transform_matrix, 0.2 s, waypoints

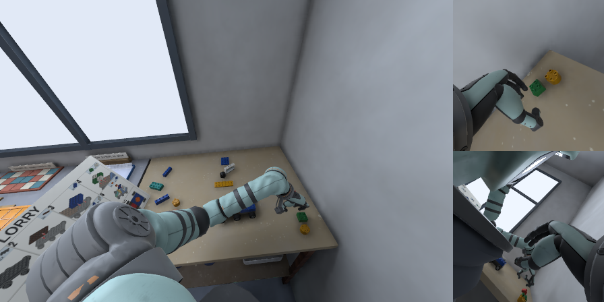R 198 -102 156, 29 82 -50, 17 47 87, 35, tips 13 16 104, 18 63 106, 4 64 105. L 497 82 50, -1 0 -100, -68 74 0, 28, tips 13 -10 92, 14 -63 91, 5 -37 62. Base. Head 40 35. Camera 104 56 623, 58 53 -63, 64 -77 -6
right matrix: -0.942 0.169 0.289 0.198 0.334 0.472 0.816 -0.102 0.001 0.865 -0.501 0.156; gripper: 0.035; thumb: 0.013 0.016 0.104; index: 0.018 0.063 0.106; middle: 0.004 0.064 0.105
left matrix: -0.735 -0.678 -0.006 0.497 -0.678 0.735 0.002 0.082 0.003 0.005 -1.000 0.050; gripper: 0.028; thumb: 0.013 -0.010 0.092; index: 0.014 -0.063 0.091; middle: 0.005 -0.037 0.062
base: 0.000 0.000 0.000
head: 0.698 0.612

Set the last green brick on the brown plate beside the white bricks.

right matrix: -0.943 0.168 0.288 0.198 0.334 0.472 0.816 -0.103 0.001 0.865 -0.501 0.156; thumb: 0.013 0.015 0.104
left matrix: -0.743 -0.669 -0.005 0.518 -0.669 0.743 0.002 0.053 0.002 0.005 -1.000 0.040; gripper: 0.025; thumb: 0.013 -0.013 0.090; index: 0.013 -0.064 0.091; middle: 0.005 -0.036 0.062
